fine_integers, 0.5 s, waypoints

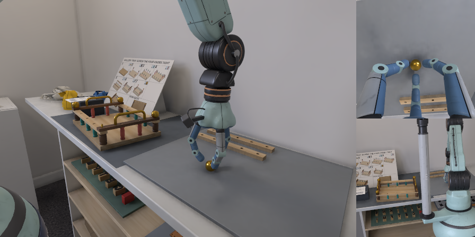R 422 -106 41, 0 0 -100, 59 81 0, 34, tips 0 -25 146, 22 12 146, -21 13 146. Base. Camera 33 -362 284, 69 66 -30, 70 -71 3
42232,-10622,4103,-9657,-29869,17,3353,0,-2457,14648,2201,1243,14601,-2090,1270,14609,0,0,0

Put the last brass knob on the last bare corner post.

42255,-10632,2865,-9663,-29876,15,3255,0,-2211,14647,2053,1149,14599,-1946,1169,14607,-17,-17,-1
